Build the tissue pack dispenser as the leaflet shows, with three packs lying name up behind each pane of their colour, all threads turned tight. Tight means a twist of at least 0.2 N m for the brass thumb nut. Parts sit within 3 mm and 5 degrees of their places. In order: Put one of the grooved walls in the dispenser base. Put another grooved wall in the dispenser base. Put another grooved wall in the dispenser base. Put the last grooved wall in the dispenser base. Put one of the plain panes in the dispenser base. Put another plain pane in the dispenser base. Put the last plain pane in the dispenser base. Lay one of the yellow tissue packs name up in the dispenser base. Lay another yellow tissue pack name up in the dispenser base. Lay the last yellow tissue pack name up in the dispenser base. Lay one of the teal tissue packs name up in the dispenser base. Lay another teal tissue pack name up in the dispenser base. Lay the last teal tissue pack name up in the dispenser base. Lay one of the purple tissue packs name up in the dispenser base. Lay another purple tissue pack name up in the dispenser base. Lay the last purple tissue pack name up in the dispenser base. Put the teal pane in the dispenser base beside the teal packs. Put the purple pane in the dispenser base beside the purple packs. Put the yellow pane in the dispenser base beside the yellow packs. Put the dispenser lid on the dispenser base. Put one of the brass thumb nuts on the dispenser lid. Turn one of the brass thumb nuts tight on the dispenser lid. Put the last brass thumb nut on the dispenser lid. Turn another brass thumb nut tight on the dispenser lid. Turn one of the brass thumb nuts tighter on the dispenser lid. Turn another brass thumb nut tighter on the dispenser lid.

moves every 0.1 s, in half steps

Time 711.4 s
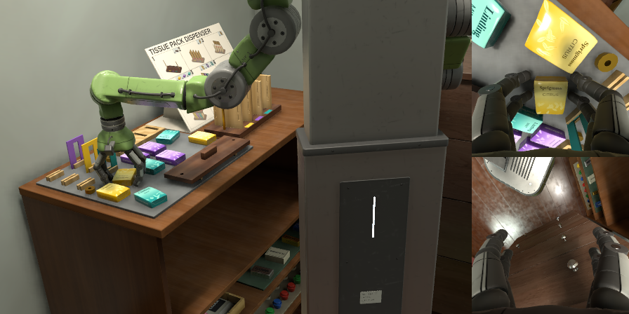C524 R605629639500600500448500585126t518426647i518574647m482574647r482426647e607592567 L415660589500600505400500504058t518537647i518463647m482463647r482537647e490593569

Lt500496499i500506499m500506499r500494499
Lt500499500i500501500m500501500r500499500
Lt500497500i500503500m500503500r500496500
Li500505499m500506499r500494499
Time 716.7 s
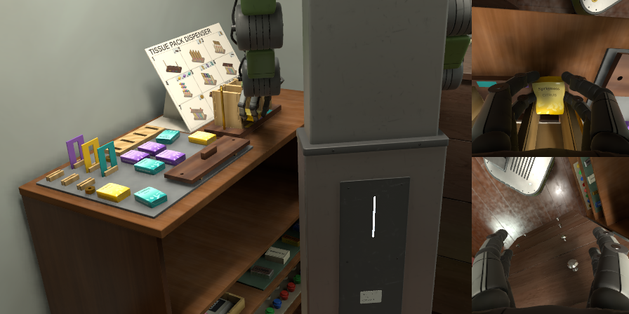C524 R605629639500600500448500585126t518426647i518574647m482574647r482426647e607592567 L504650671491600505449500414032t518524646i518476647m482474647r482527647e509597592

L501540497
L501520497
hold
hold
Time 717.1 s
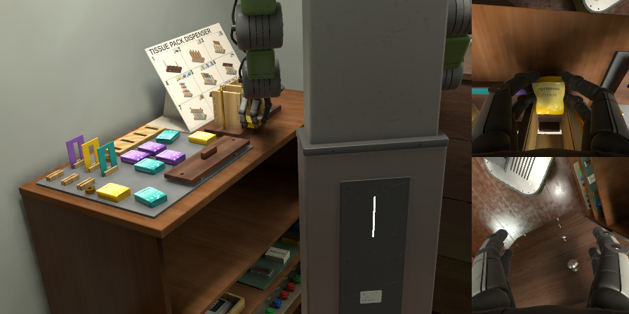C524 R605629639500600500448500585126t518426647i518574647m482574647r482426647e607592567 L504656671491599505449500414032t518524646i518476647m482474647r482527647e509598591

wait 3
Lt500502501i500498500m500501500r500499500
Lt500507501i500493500m500495500r500505500
Lt500512500i500488500m500490500r500510500
Lt500511500i500488500m500489500r500510500
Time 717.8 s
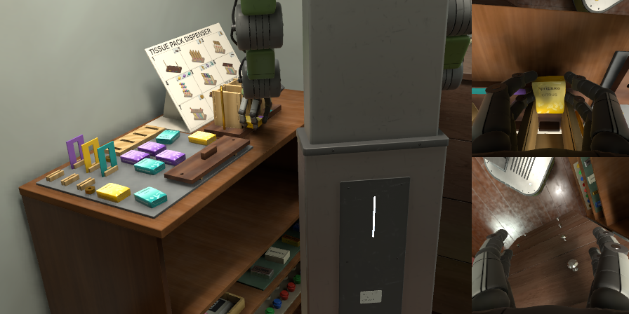C524 R605629639500600500448500585126t518426647i518574647m482574647r482426647e607592567 L504656671491599505449500414045t518531647i518470647m482469647r482531647e509598591

hold
Lt500503500
hold
hold
L499490498
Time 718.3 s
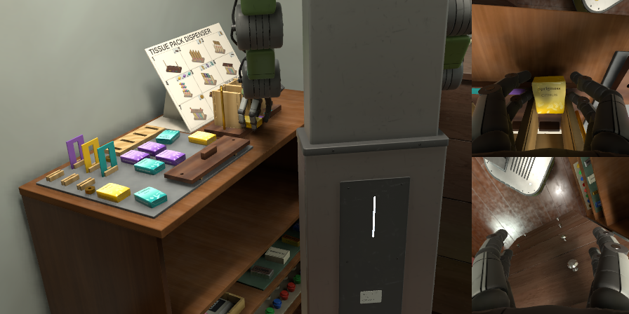C524 R605629639500600500448500585126t518426647i518574647m482574647r482426647e607592567 L504656671491599505449500414060t518538647i518462647m482462647r482538647e509598591

L499474498
L496464488500510500500
L490458476499526498500
L479464457499544498500
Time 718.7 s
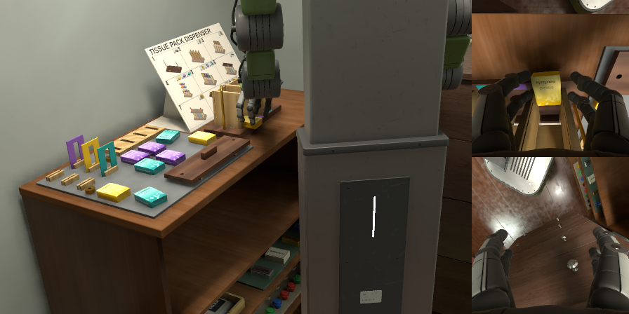C524 R605629639500600500448500585126t518426647i518574647m482574647r482426647e607592567 L504650670492600506445500417060t518538647i518462647m482462647r482538647e508598589

L465474444500558500500
L449486438498564501500
L435492441497564499500
L418498452497556499500
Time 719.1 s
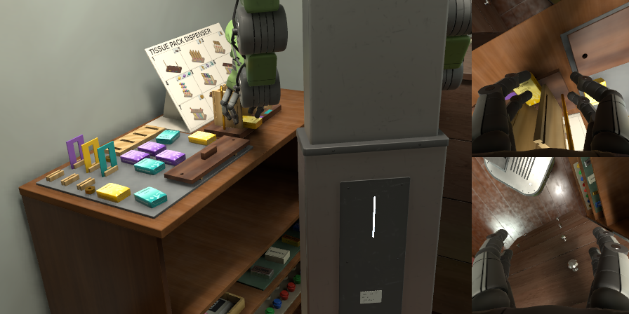C524 R605629639500600500448500585126t518426647i518574647m482574647r482426647e607592567 L494645657496600508413501451060t518538647i518462647m482462647r482538647e506599578

L403502461498544501500
L393504468496528502500
L387504471
L390504468498498501500
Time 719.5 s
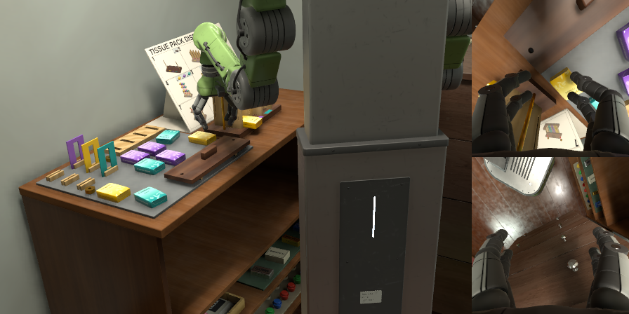C524 R605629639500600500448500585126t518426647i518574647m482574647r482426647e607592567 L475646651498600507404501471060t518538647i518462647m482462647r482538647e503598576

L393504460499488503500
L396502449499482503500
L404502438498476501500
L413502427498472501500
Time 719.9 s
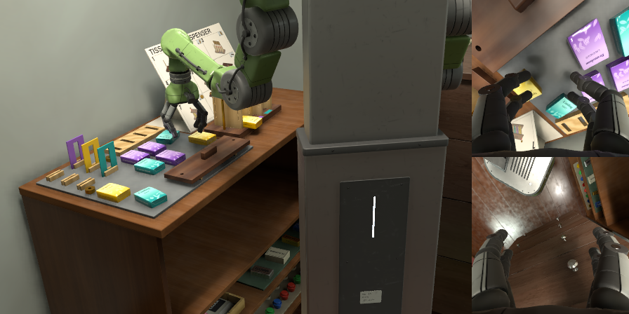C524 R605629639500600500448500585126t518426647i518574647m482574647r482426647e607592567 L453647641498600507407501463060t518538647i518462647m482462647r482538647e499598576

L420502419499470503500
L425500412499468503500
L432500409498468501500
L438500403498468501500
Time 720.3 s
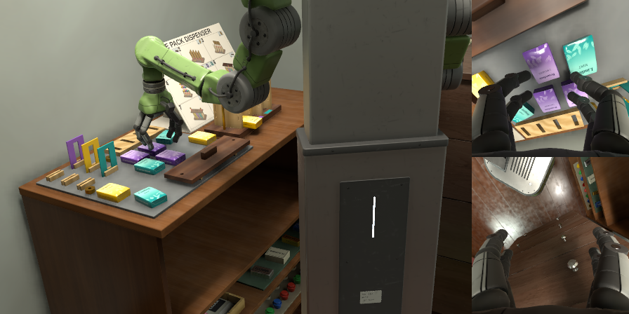C524 R605629639500600500448500585126t518426647i518574647m482574647r482426647e607592567 L436647624497600506417501444060t518538647i518462647m482462647r482538647e497598572

L444502401498470501500
L448504396498470501500
L453506396498472501500
L458508393497474499500
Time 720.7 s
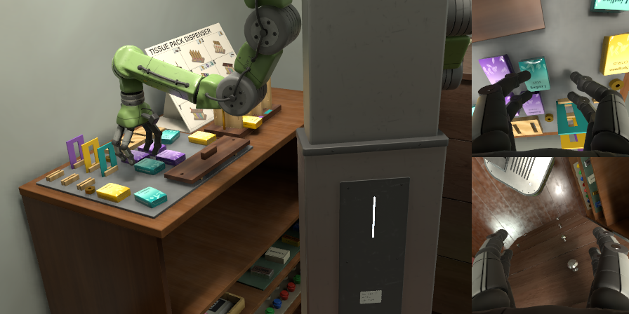C524 R605629639500600500448500585126t518426647i518574647m482574647r482426647e607592567 L424648601496600505433501426060t518538647i518462647m482462647r482538647e497598569

L462510392497476499500
L469512393498480501500
L477516395498484501500
L487516415498490501500
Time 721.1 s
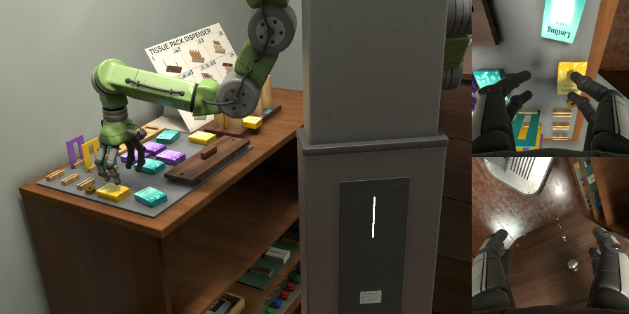C524 R605629639500600500448500585126t518426647i518574647m482574647r482426647e607592567 L417651578496600504444501417060t518538647i518462647m482462647r482538647e495598566

L493512441
L499508467496498502500
hold
hold
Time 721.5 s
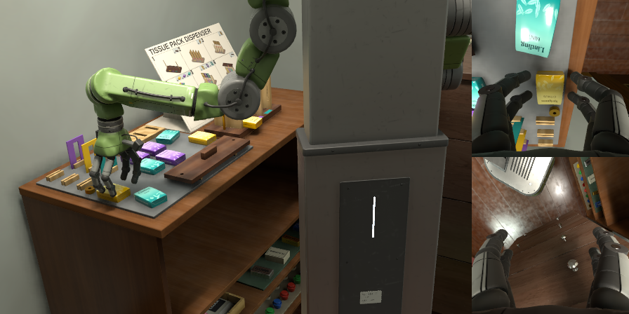C524 R605629639500600500448500585126t518426647i518574647m482574647r482426647e607592567 L416653570495600503446500416060t518538647i518462647m482462647r482538647e496599565

hold
hold
hold
hold
hold
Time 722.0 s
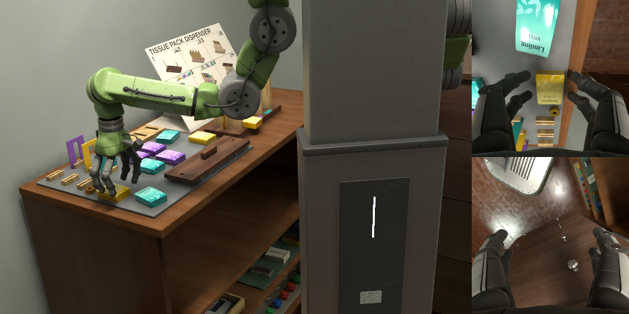C524 R605629639500600500448500585126t518426647i518574647m482574647r482426647e607592567 L416653570495600503446500416060t518538647i518462647m482462647r482538647e496599565

L502510499e497516499
L501524502
L500530500
L500526500
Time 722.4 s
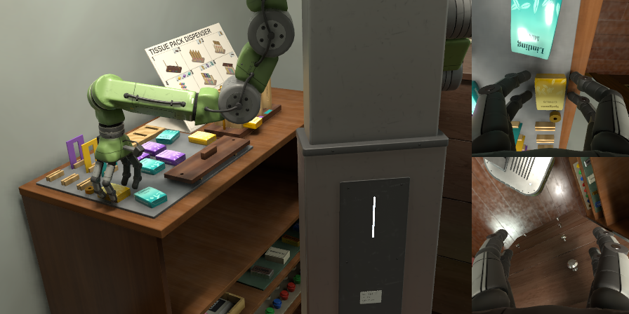C524 R605629639500600500448500585126t518426647i518574647m482574647r482426647e607593567 L416657570495600503446500416060t518538647i518462647m482462647r482538647e495601565

L502518499
L502504499500500500500
L502498499
hold
Lt500497500i500503500m500503500r500497500
Lt500491500i500508500m500508500r500491500
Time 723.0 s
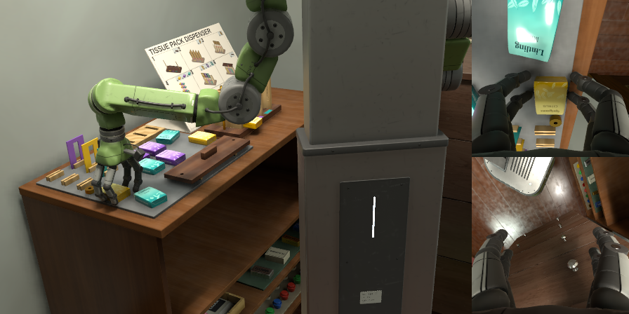C524 R605629639500600500448500585126t518426647i518574647m482574647r482426647e607593567 L416660570495600503446500416057t518536647i518463647m482463647r482537647e496601565

Lt500498500i500503500m500503500r500497500
Lt500496499i500506499m500506499r500494499
Lt500496500i500504500m500504500r500496500
Li500505500m500505500r500495500
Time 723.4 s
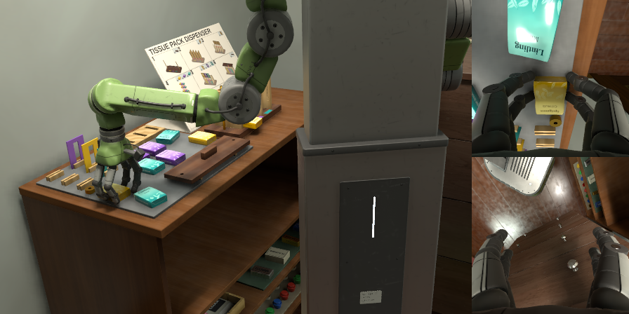C524 R605629639500600500448500585126t518426647i518574647m482574647r482426647e607593567 L416660570495600503446500416044t518530646i518470646m482469647r482531647e496601565

Lt500499500i500501500m500502500r500499500
Lt500497499i500506499m500507499r500493499
R501500497500498500500 L502496499t500496499i500506499
R498496492500492500500 L502484499
R494494483500482500500 L502468504i500504500m500505499r500495499
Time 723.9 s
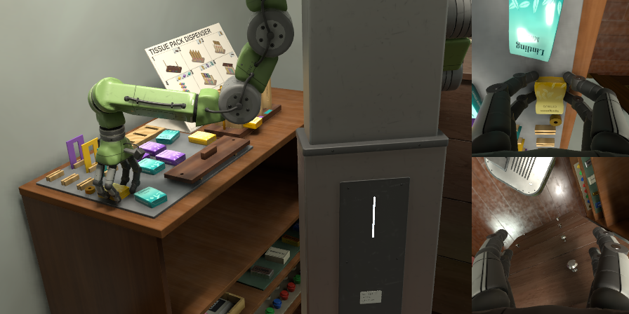C524 R604628638500600500446500584126t518426647i518574647m482574647r482426647e607592566 L416658570495600503446500416035t518526646i518475646m482473646r482527646e496601565

R488490468500464500500 L504450527t500498500r500495499
R481486453500450500500 L511442553500502500500r500496499
R477486444501440502500 L517444579m500503500
R475492441501436502500 L522456598i500500501r500497500
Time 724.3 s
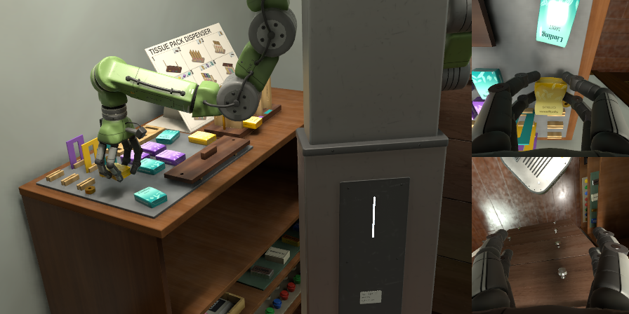C524 R601626631500600500425500566126t518426647i518574647m482574647r482426647e608590558 L417649578495600502446499416032t518524646i518477646m482474646r482526646e495600566

R476500438500436500500 L527464607m500502500
R474506439500438500500 L529468608503500501500
R476510443498440501500 L536470607503498501500
R480512450498444501500e524488454 L540470607502496499500i500500499
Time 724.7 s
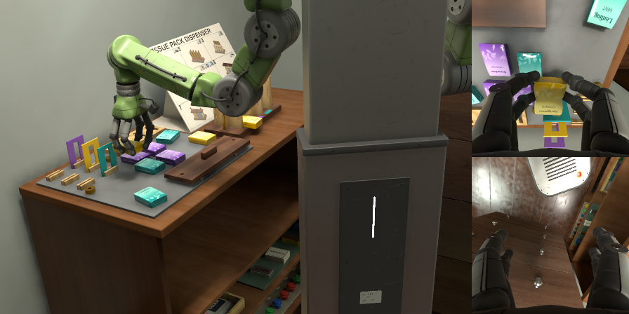C524 R595627617500600501402500520126t518426647i518574647m482574647r482426647e612588546 L424641603494600502446499416032t518524646i518476647m482474647r482526647e495599571

R486512462498456501500e520490468 L544468603502494499500
R490508476498472501500e514494479 L551464598503494501500r500498500
R496504488500488500500 L558462594503492501500
L562460590503490501500
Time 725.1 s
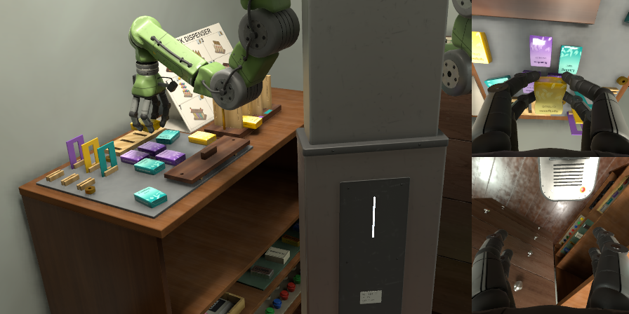C524 R593628612500600500400500497126t518426647i518574647m482574647r482426647e615586541 L434634624494600503451499413032t518524646i518476646m482474647r482526647e494596576

L569458584502488499500
L575456579502488499500r500497499
R501500497 L580456572502488499500
L585458567502490499500
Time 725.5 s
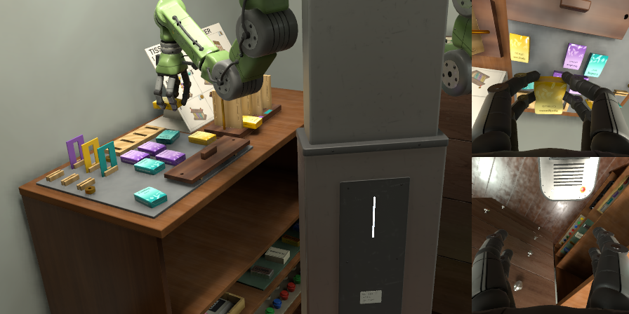C524 R593628612500600500400500498126t518426647i518574647m482574647r482426647e616586541 L449625642493600503458499409032t518524646i518476646m482474647r482526647e495593583

L591460562502492499500
L594462558
L596468555
L599472551502502499500
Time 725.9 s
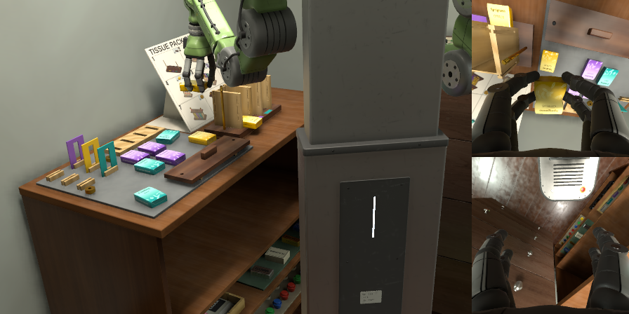C524 R593628612500600500400500498126t518426647i518574647m482574647r482426647e616586541 L468617655492600503462499408032t518524646i518476646m482474647r482526647e499587588

L605478549503506501500
L605486546503508501500
L605496544502512499500
L603508540500514500500
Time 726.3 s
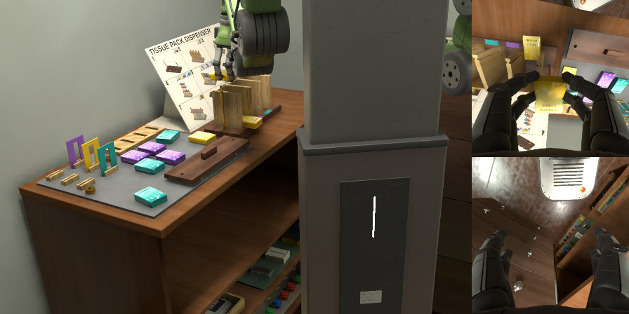C524 R593628612500600500400500498126t518426647i518574647m482574647r482426647e616586541 L490615665491600504457500410032t518524646i518476646m482474647r482526647e505584593

L590526533500514500500
L571542525502512499500
L540544514
L513536503
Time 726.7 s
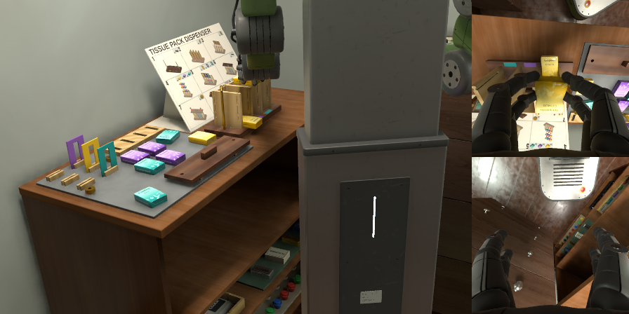C524 R593629612500600500400500498126t518426647i518574647m482574647r482426647e616586541 L505622671491600504450499413032t518524646i518476646m482474647r482526647e509589597

L499522498
L498508496
hold
hold
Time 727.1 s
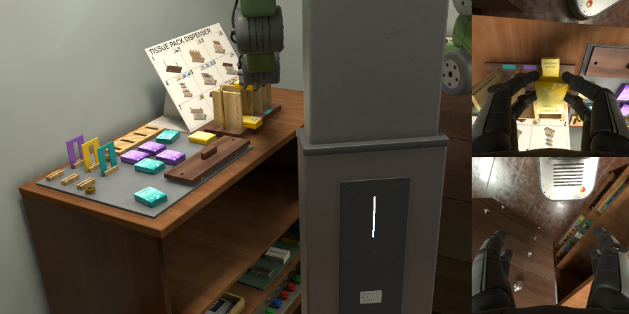C524 R593628612500600500400500498126t518426647i518574647m482574647r482426647e616586541 L505625671492600505450500413032t518524646i518476646m482474647r482526647e509591597

hold
L499498498
R499498498
R497498499
hold
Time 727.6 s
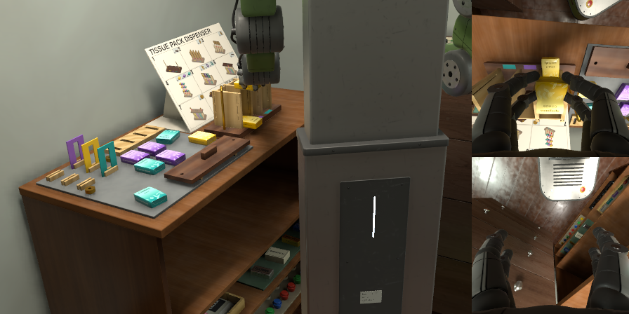C524 R593628612500600500400500498126t518426647i518574647m482574647r482426647e616586541 L505625671492600505450500413032t518524646i518476646m482474647r482526647e509591597

hold
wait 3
L501500497500498500500
L501502497500496500500
L499510498
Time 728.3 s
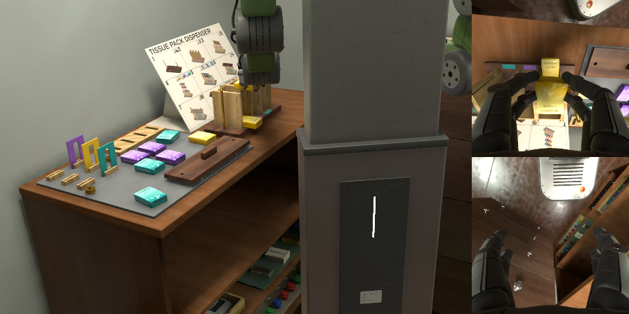C524 R592628612500600500400500498126t518426647i518574647m482574647r482426647e616586541 L505625671492600505451500413032t518524646i518476646m482474647r482526647e509591597

L499520498e500506496
L499536498e499510489
L499554498
L499568498
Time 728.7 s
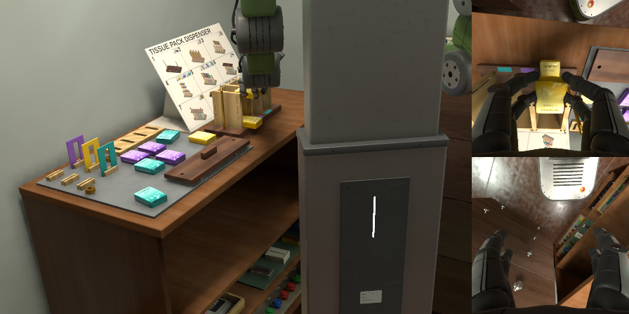C524 R592628612500600500400500498126t518426647i518574647m482574647r482426647e616586541 L505633671492600504451499413032t518524646i518476646m482474647r482526647e509593595

L499570498
L499566498
L499554498
L501538497
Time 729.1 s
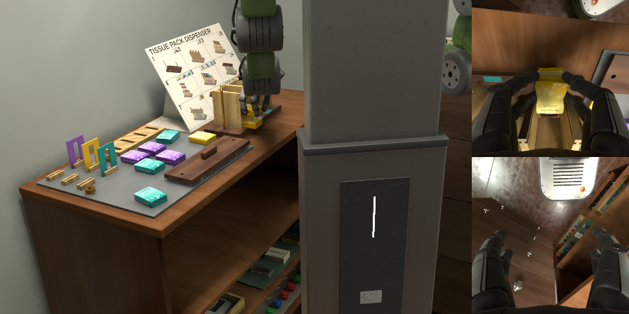C524 R592628612500600500400500498126t518426647i518574647m482574647r482426647e616586541 L505647671492600504452499413032t518524646i518476646m482474647r482526647e509597593

L501524497
L499510498
hold
hold
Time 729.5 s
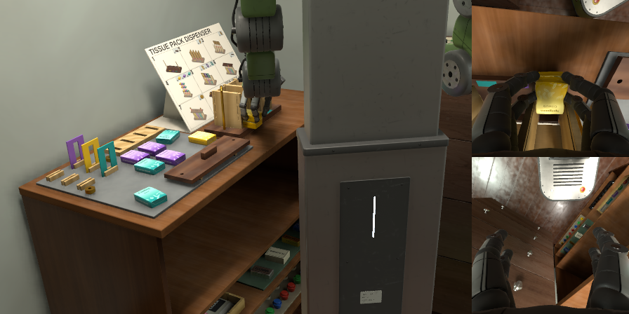C524 R592628612500600500400500498126t518426647i518574647m482574647r482426647e616586541 L505650671492600504451500413032t518524646i518476646m482474647r482526647e509598592

hold
hold
hold
hold
L498498496
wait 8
Lt500502501i500499500m500501500r500499500
Lt500507501i500494501m500495500r500504500
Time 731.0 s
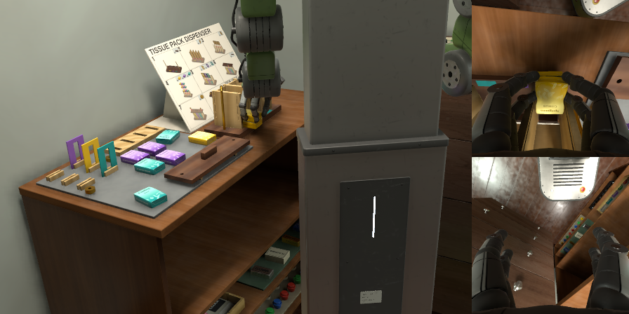C524 R592628612500600500400500498126t518426647i518574647m482574647r482426647e616586541 L505650671492600505451500413033t518525646i518476646m482474647r482526647e509598592

Lt500512501i500488501m500490500r500510500
Lt500512500i500488500m500489500r500511500
hold
hold
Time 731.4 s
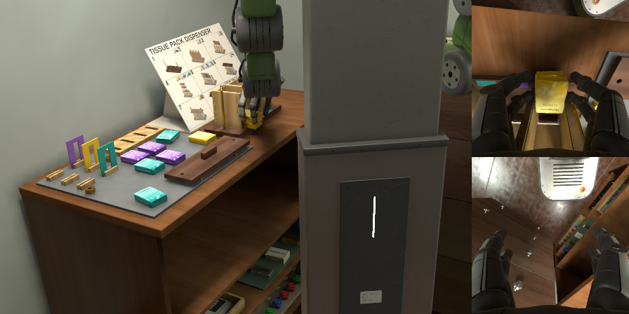C524 R592628612500600500400500498126t518426647i518574647m482574647r482426647e616586541 L505650671492600505451500413059t518538647i518463647m482463647r482537647e509598592

hold
hold
L501490497
L501476497
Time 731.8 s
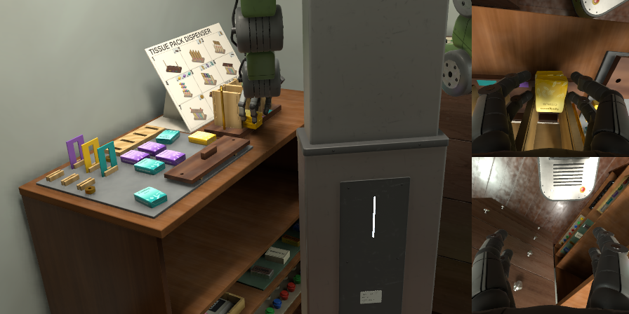C524 R592628612500600500400500498126t518426647i518574647m482574647r482426647e616586541 L505649671492600505452500413060t518538647i518462646m482462647r482538647e509598592

L500464491500508500500
L498456479499524498500
L488462462499542498500
L473478451499558498500
